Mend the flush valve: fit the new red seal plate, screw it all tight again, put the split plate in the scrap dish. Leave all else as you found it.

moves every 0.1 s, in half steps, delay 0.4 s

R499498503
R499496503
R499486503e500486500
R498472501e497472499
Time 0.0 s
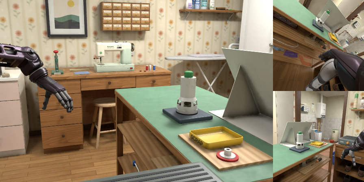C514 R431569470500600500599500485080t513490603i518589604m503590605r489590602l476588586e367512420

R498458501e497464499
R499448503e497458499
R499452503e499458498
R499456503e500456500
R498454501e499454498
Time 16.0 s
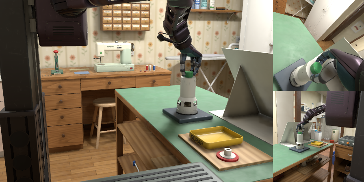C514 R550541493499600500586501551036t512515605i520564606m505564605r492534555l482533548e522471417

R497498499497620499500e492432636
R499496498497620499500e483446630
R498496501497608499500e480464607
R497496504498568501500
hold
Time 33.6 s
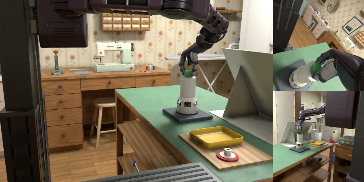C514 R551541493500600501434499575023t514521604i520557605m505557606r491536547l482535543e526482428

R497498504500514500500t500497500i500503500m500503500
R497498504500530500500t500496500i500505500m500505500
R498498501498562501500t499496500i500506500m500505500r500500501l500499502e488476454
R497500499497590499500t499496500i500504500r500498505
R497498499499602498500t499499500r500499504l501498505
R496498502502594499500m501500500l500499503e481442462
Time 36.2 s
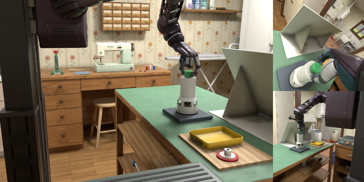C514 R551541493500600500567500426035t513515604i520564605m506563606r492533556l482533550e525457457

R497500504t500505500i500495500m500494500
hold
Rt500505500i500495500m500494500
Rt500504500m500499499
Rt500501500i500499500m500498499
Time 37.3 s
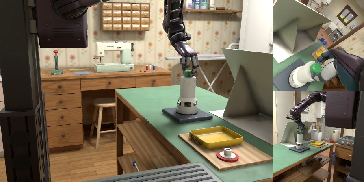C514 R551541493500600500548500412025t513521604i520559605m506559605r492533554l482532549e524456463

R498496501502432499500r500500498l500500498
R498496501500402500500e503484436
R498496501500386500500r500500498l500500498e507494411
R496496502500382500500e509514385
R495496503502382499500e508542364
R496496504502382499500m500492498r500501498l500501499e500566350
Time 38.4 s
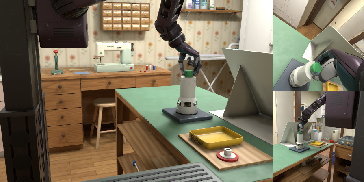C514 R551541493499600500599501516024t512521604i520559605m505558605r492533549l482533544e525458433

R496496502502440499500e497434547
R499494503502460499500
R497496504500468500500
R497496504500468500500
R496496502500466500500
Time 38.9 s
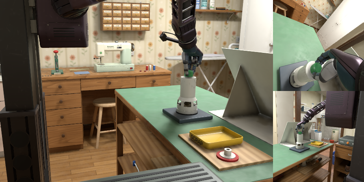C514 R550541493499600499551501586024t510522604i520559605m505559606r492534548l482534544e521458422

R496496502500466500500
R496496502500458500500
R496496502500432500500e507560501
R496496500500404500500
R496496502500388500500
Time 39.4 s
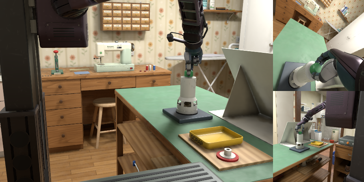C514 R551541493500600500522500598024t512521604i520558605m505557606r492534548l482534544e522463419

R496496502500394500500e526528574
R494496501500430500500
hold
hold
R496496500
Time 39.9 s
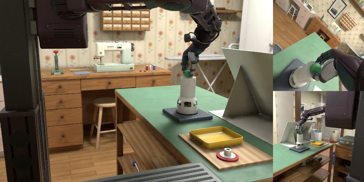C514 R551540493500600500460500592024t512521604i520558605m505557606r492534548l482534544e525478422

R496496500499500498500m500494497r500501500
Rt501507499i500497500m500497499
R496496500499502498500t500499500i500501500m500501500r500499500
R496496500497512499500t500498500i500502500m500502500r500499500
R496500502497526499500t500496500i500504500m500504500
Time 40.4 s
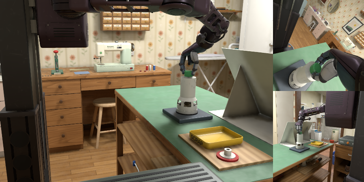C514 R551540493500600501434499575024t512521604i520558605m505557606r492534548l482534544e527480429

R498502501500554500500i500505500m500504500
R498502501500586500500i500503500
R499500498500604500500m500503500r500500502l500500501e475444441
R496498502500604500500t501499500r500501504l500500503
R497498504502592499500m500501500l500499502
R496498504502566499500r500499503l500499504
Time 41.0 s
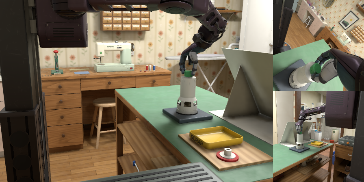C514 R551540493500600500448500586032t512516605i520562605m505561606r492534548l482534544e526479425

R496498502502544499500r500499503
R497498499500532500500l500500503
R497498499500526500500e497454533
R495498503499526503500r500501502
R496500502501526502500
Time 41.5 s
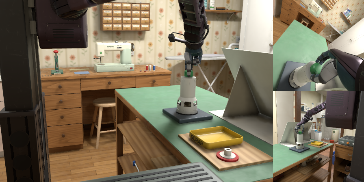C514 R551541493500600500523500597035t513515605i520563605m505564606r492534552l482533547e522462420

R498500501500526500500m501499499e501536466
R500498500499528498500
R497498504499536498500
R498500505500564500500e505574466
R499500503500594500500
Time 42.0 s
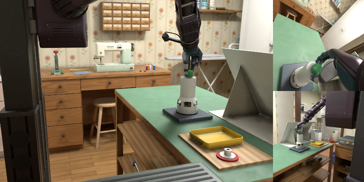C514 R550541493499600500545500589036t513515605i520563605m505564606r492534555l482533549e521454425

R502498499500614500500e520548530
R499498503499618498500e526512570
R496500506499618498500e526478605
R496500504497618499500e517446628
R496500502497618499500e503430640
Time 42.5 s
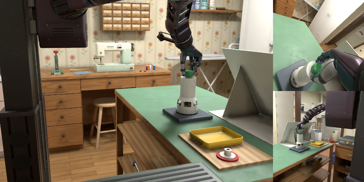C514 R550541493499600500580501560035t513515605i520563605m506563605r492534556l482533549e522468419

R497498499497618499500e489432642
R499496498497618499500e479444632
R499496498498608501500e478466607
R498496501498570501500
R497498504498530501500
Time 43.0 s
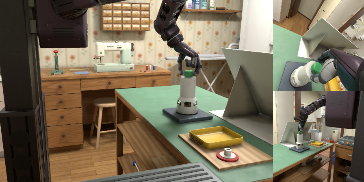C514 R550541493500600501594501465035t513515605i520563605m506563605r492534556l482533549e527462443

hold
R498498501500500500500
hold
hold
Rt500505500i500495500m500496500
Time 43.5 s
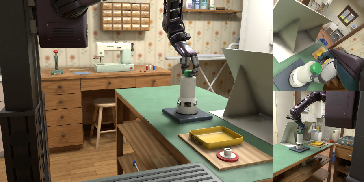C514 R551541493500600500549500413035t513515605i520563605m506563605r492534556l482533549e523455463

hold
Rt500505500i500495500m500496500
Rt500505500i500495500m500496500
Rt500499500i500499500m500495500
R496500502t500503499i500498499m499499500
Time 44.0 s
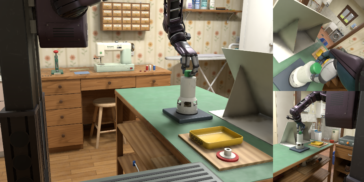C514 R551540493500600500549500413031t513517605i520561605m506561605r492534556l482533549e523455464

Rt501509498i499495499m499497499r499500498l501500499
R496500502t501516496i499493498m499495498l501500498
R496498502500498500500i499492498m500494498r500500497
R498496501500482500500t501515496i499491498m500493498l501500498
R498494501500462500500r500500498l501500498e495480487
R498494501499428498500r500500498
R498496501500400500500r500500498l500500498e504486433
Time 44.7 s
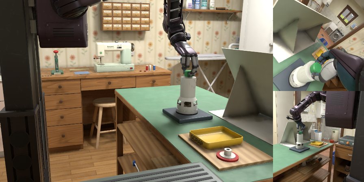C514 R551541493500600500549500413024t512521604i520558605m505558605r491534554l482533548e523455464

R498496501500384500500e511504398
R496496502503384501500r500500498l500500498e509520381
R496496502502384499500e505540363
R495496503502382499500e497564352
R496496502502382499500r500501498l500501499e486568366
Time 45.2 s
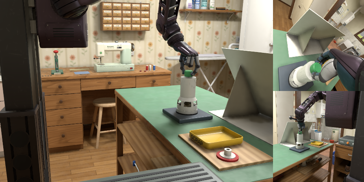C514 R551540493500600499587500451024t512521604i520558606m505557605r492534551l483533546e523451457

R496494502502384499500e478550395
R496496502502398499500
R495496503502412499500
R493496504501422502500i499490497m500493497r499501499l500501500e494448519
R496496502500436500500e498458523
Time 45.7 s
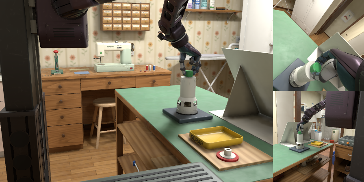C514 R551540493499600499589501546024t512521604i520558606m505557605r492534549l482533544e524462426

R499494503502448499500
R497494504502454499500
R497494504500454500500
R498496501500450500500
R498500501498428501500
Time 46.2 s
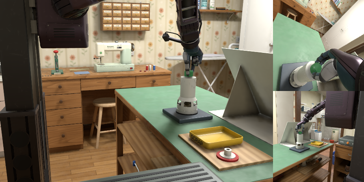C514 R551540493500600499539501592023t511521604i520558605m505558605r491536547l482535543e521458421

R498502501500404500500
R496500502500388500500t503515496i498492498m500494498r500501499e524556553
R496500502502388499500
R496498504502422499500
R496498502500464500500
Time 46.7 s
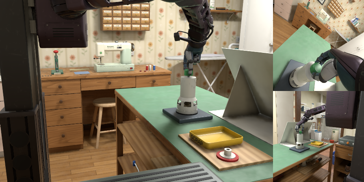C514 R551540493500600499491501600023t511521604i520557605m505557605r491536547l482535543e522472417

hold
hold
hold
R496478502
R495456503
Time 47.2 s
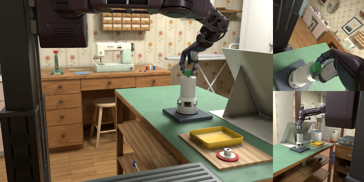C514 R551540493500600501434499575024t513521604i519557605m505557605r491536547l482535543e526481428

R485448510500508500500e497466490
R472460521500516500500
R457490535499528498500
R444520544499538498500
R434550551500546500500
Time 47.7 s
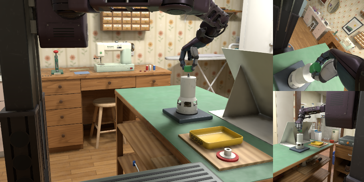C514 R550535493500600500434500575023t513521604i519557605m505556604r491536547l482535543e526479428

R428570557501550502500e502494508
R426586557501550502500
R432592552502546499500e513492552
R444590544502538499500e514500563
R449586537503528501500e511536548
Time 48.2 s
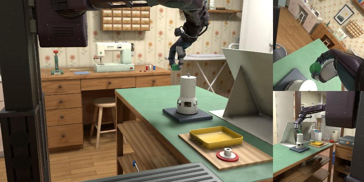C514 R538538502500600499459501591023t513521604i519557605m505556604r491536547l482535543e525475425

R455584531503524501500
R465590524502522499500e492624497
R476586519502518499500
R488578511499512498500
R492560506
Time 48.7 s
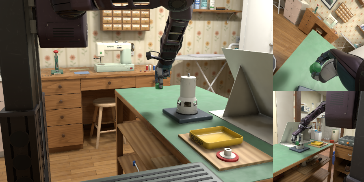C514 R524560513500600499491500600023t513521604i519558605m505556604r491536547l482535543e528476436

R496546504
R498532501
R500516500
hold
hold
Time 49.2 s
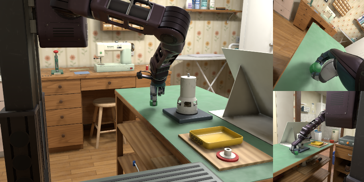C514 R520578517500600500501500600023t513521604i519557605m505556604r491536547l482535543e526499437

Rt501515496m501496498
hold
hold
R499500503
hold
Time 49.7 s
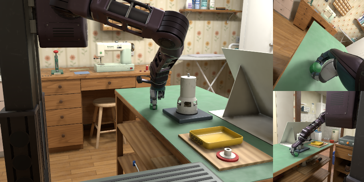C514 R520581517500600500501500600023t513521604i519557605m505556604r491536547l482535543e525502437

hold
Rt501512497i499492498m500496499
Rt500505499i500497499m500498499
Rt500499500i500501500m500501500
Rt500497500i500503500m500503500
Rt500496500i499505500m500505500
Rt501486500i500515500m500515501r500498502l500500501
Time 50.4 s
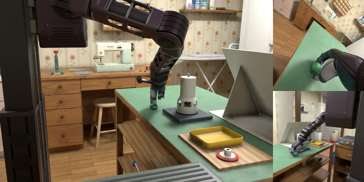C514 R520581517500600500501500600023t512521604i520557605m506557604r491536547l482535543e525502437

Rt501478500i500522500m500522501r500499503l500498504
Ri500518500r500498506
Rt500489500r500500504l500499502
Rr500500502l500500501
Rm499501500r500500502l501500501
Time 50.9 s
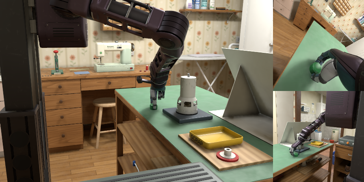C514 R520581517500600500501500600036t512515604i519564605m506563605r491536547l482535543e525502437

hold
R498498501l501500501
R498482501r500500502l500500501
R498458501l500500501
R502430499500510500500l500500502
R507410496500522500500
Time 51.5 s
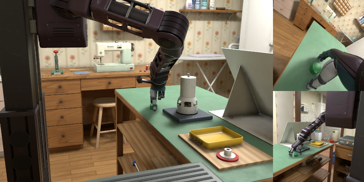C514 R520581517500600500501500600072t512496605i520582605m505581605r491534554l482533548e525502437

R514404488500542500500
R522408482500560500500r500499500e494484456
R528422479500572500500e495490467
R528436479500574500500
R528446479500576500500
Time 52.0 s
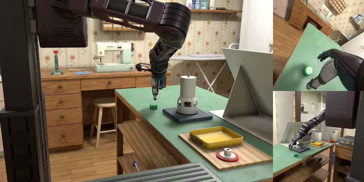C514 R521567516500600500511500599072t512497605i520582605m505581605r492534555l482533550e525497433

R529454478500574500500
R529460478498574501500e510478520
R528464479498576501500e518448536
R526468480497576499500e523408551
R528470479497576499500
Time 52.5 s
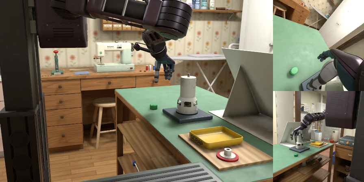C514 R528549510500600501566500575072t512497605i519582605m505581605r492533555l482533550e524495426

R529472478497576499500e509366572
R530472476498576501500e497368573
R530474476497576499500e488388573
R530476476498576501500e483416564
R529478478498576501500e481434561
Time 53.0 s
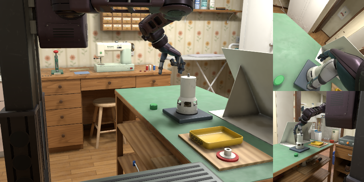C514 R536541505500600501598500521072t512497605i519582605m505581605r492533555l482533550e528480434

R531480478498578501500e481450556
R528484479497574499500e483462551
R526486480497570499500e485472546
R526490480500566500500e487480540
R524494481500564500500e489490537
